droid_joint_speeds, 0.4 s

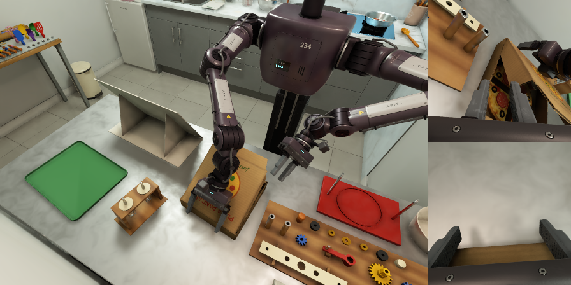R joints 88 -2 -113 46 -48 -15 -40, 732 2 52, 60 0 -80, 0 -100 0, 103. L joints 113 57 -145 135 2 -54 -25, 496 145 131, 83 -19 -52, 21 -76 61, 26. Torso joints 750. Base. Camera 974 202 750, -57 -38 -73, -56 83 0

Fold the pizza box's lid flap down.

[0.01, -0.01, -0.03, 0.00, 0.00, 0.02, 0.02, 0.06, -0.80, 0.81, 0.84, 0.02, 0.11, 0.83, 0.59, 0.73, -0.002, 0.000, 0.000, 0.000]
